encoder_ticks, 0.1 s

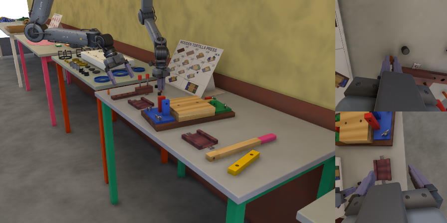R joints -19 24 -55 119 37 -56 19, 265 -47 978, 47 21 -86, 9 -98 -19, 94. L joints -39 14 -7 107 -16 -65 29, 158 245 850, 0 0 -100, 1 -100 0, 11. Torso joints 666. Base. Camera 1625 -665 1407, -78 50 -38, 55 84 0
1829,2327,1417,3399,2466,1413,2266,94,1600,2210,1968,3264,1868,1307,2382,11,666,0,0,2048

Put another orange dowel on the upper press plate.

1829,2327,1417,3399,2466,1413,2266,94,1576,2194,1996,3322,1837,1269,2386,0,666,0,0,2048
